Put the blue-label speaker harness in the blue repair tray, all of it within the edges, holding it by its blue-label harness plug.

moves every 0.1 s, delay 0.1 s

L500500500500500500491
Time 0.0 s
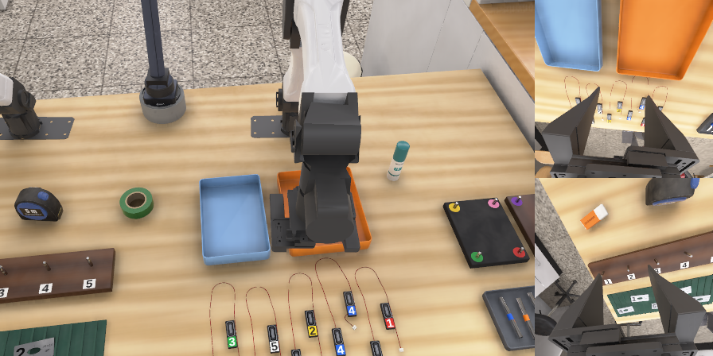C550 R376664355501600501600499502075 L522666360499600500600501504075

L503501495499498500500
L507504488498494499491
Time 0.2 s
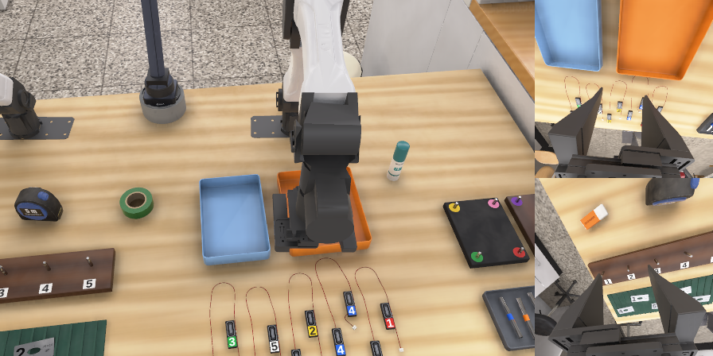C550 R376664355501600501600499502075 L522666360499600500600501504066

L513508477497488498500
L521513463496480497491
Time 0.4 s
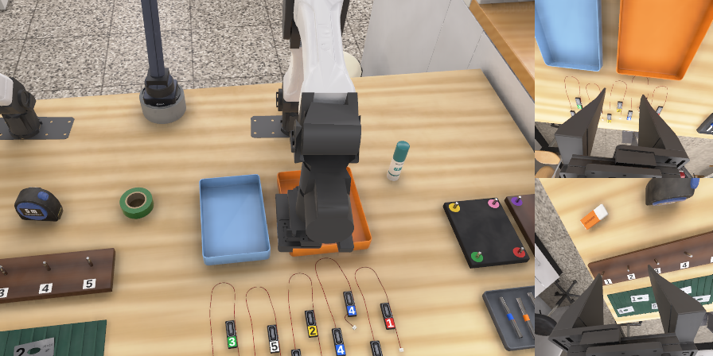C550 R376664355501600501600499502075 L523666360499600500600501505057

L530519448495472496500
L538524438495467494491
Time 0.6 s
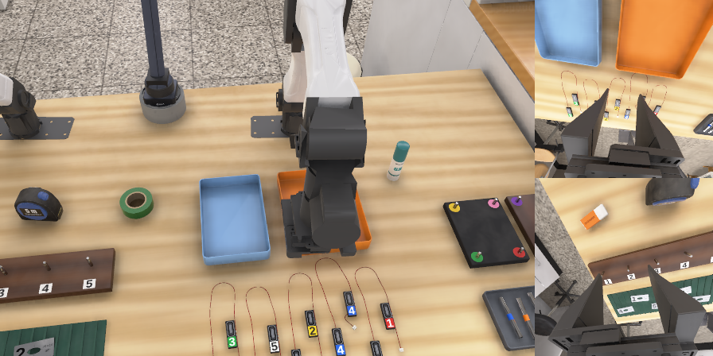C550 R376664355501600501600499502075 L525667355499600499599501513048

L542528434495464494500
L544529433495462493492
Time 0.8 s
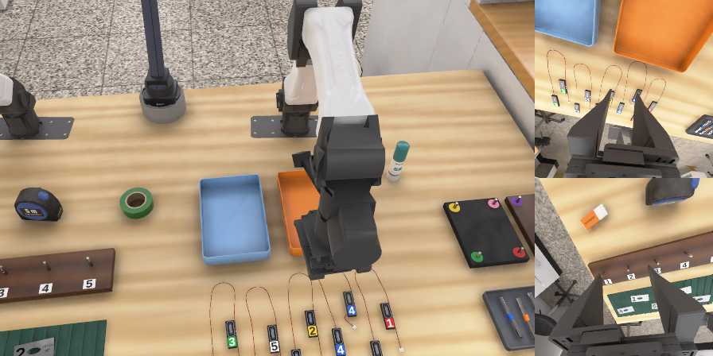C550 R376664355501600501600499502075 L530670346502600497596499527039

L542529439495462493500
L538529448495461494491
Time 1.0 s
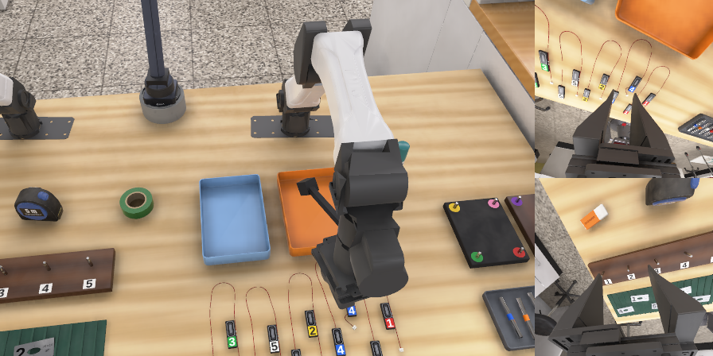C550 R376664355501600501600499502075 L536674336505600494591498541031

L530530463497464494500
L521535478500467496500
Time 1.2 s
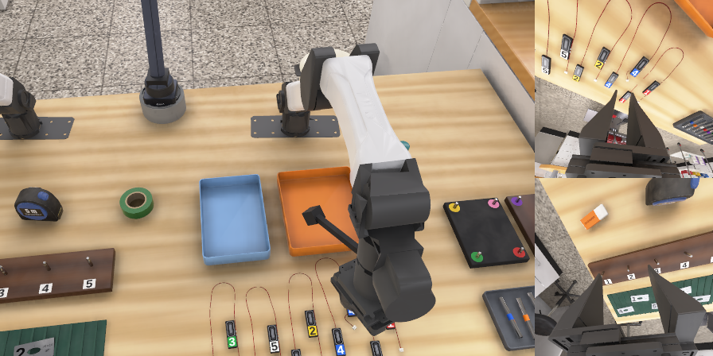C550 R376664355501600501600499502075 L541678329508599491584498554022

L514535488501474497500
L508531494501481497500
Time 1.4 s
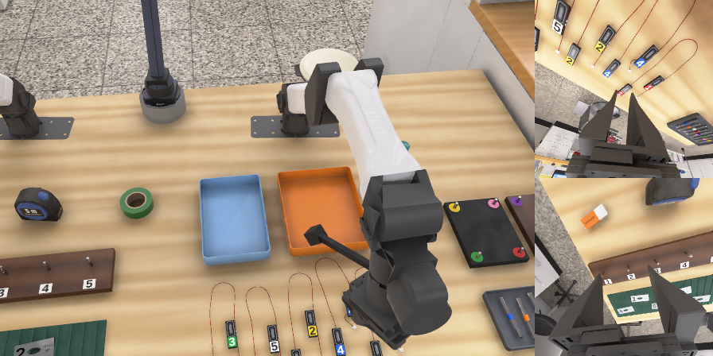C550 R376664355501600501600499502075 L543680327510599492577497564022

L506529494
L504528500502492498500
